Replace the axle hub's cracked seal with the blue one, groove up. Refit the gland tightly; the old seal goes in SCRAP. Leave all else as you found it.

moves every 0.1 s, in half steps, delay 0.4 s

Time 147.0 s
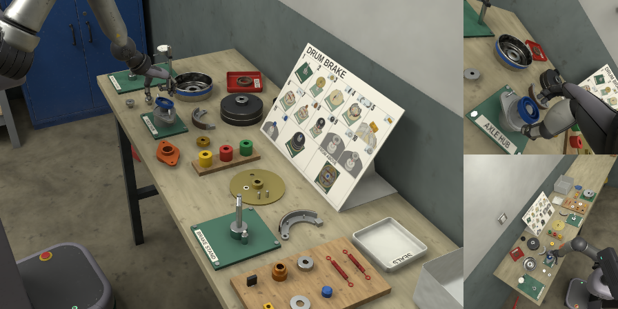C535 R448693600500600500590500545054t513506604i520572605m505573605r492534555e404580572

R522510511483500532500
R522512511482500536500
R520512511482500534500
R514512509486500531500
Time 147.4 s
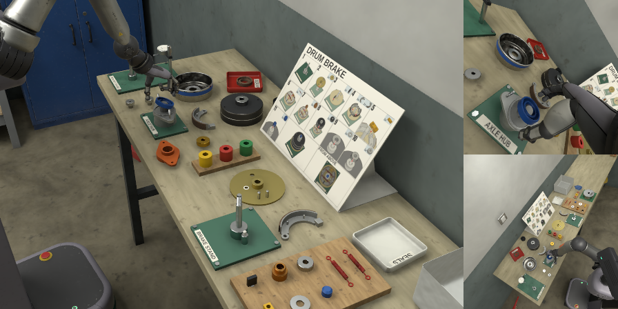C535 R449693601493600496589507544069t512499604i520580605m505580605r492534555e404581573

R507514504489500522500
R500514500493500515500
R496514499
R494512498
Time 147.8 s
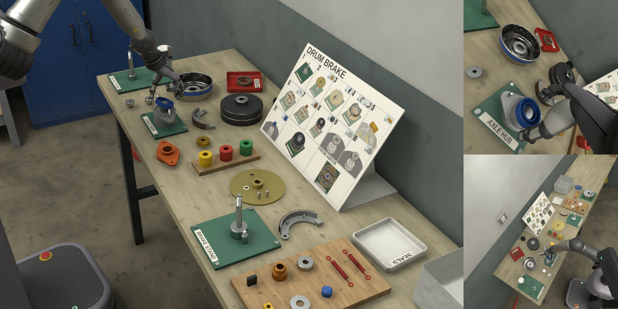C535 R452695602474596487586529543070t513498604i520580605m505581605r492534555e407586576

R494512498
R494510498
hold
hold
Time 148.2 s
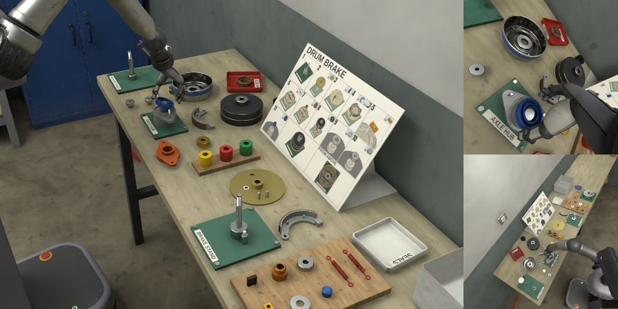C535 R452697602466593483583537541070t513498604i520580605m505581605r492534555e409588577

hold
hold
R496502501497500503500
R496504501496500507500
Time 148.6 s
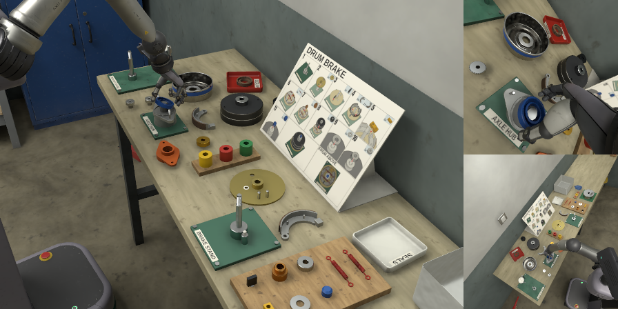C535 R451699602466593483583538541070t513498604i520580605m505581605r492534555e410589577

R496504501496500507500
hold
hold
hold
R496498499t500505500i500495500m500496500
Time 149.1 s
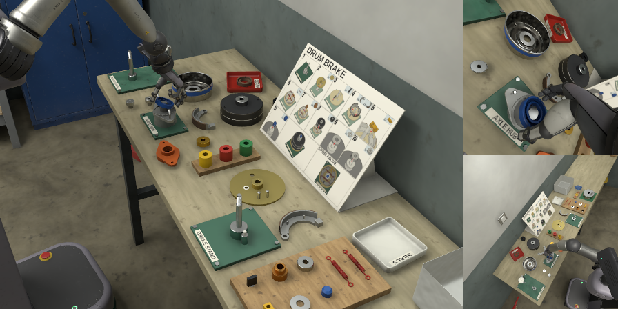C535 R451699602464591482582540541070t513498604i520580605m505581605r492534555e410590577

Ri500494500m500495500
Rt500505500i500494500m500495500
Rt500505500i500494500m500495500
Rt500505500i500494500m500495500
Rt500505500i500494500m500495500
